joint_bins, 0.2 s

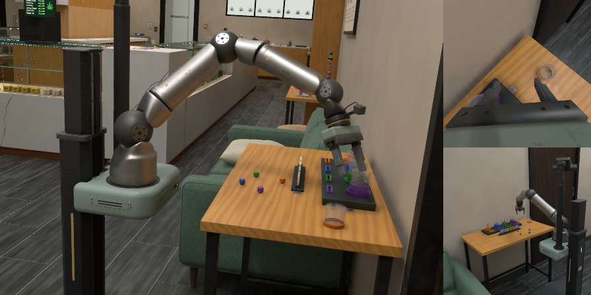R joints 139 -45 123 88 26 41 -153, 687 -19 129, 38 -32 -87, -65 -76 0, 72. Torso joints 440. Base. Camera 588 -1315 488, -20 95 -25, 97 22 6

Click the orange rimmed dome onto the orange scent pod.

135 136 130 149 128 104 113 168 128 128 128 128
